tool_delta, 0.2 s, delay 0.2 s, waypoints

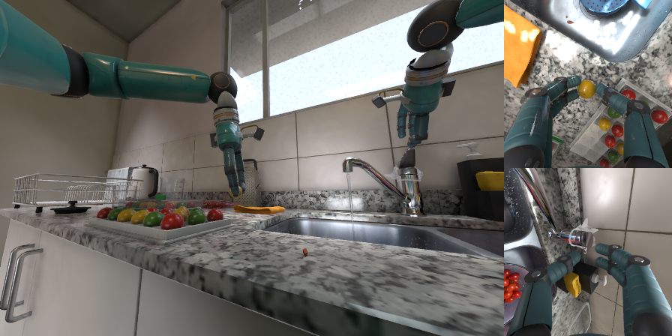R 401 -144 409, 40 57 72, 28 -82 49, 21, tips 0 -20 145, 12 19 147, -12 19 147. L -36 -14 386, 15 98 11, -4 11 -99, 20, tips 0 19 145, 12 -18 146, -12 -20 146. Base. Head 29 -9. Camera 228, 0 -15 99, 100 0 0

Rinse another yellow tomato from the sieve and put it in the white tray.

R500501501500500500499t500500500i500500500m500500500 L402524483493491498486t500495498i500502500m500505498 B500500500
